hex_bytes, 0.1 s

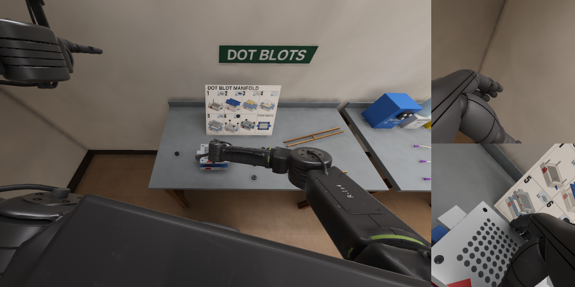R -9 650 370, 1 100 -1, -4 1 100, 81, tips 14 -21 98, 18 98 99, 4 97 101, -10 97 98, -24 90 85. L -337 170 386, 11 45 89, 99 -4 -10, 81, tips 13 10 103, 18 -89 104, 3 -90 105, -11 -90 102, -24 -88 86. Base. Camera 749, 0 83 55, 100 0 0

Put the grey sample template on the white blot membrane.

80E80381480080080C0008008008008008008008008008008008008008008008008018057FE800800800000800800800800800800800800800800800800800800800800800800
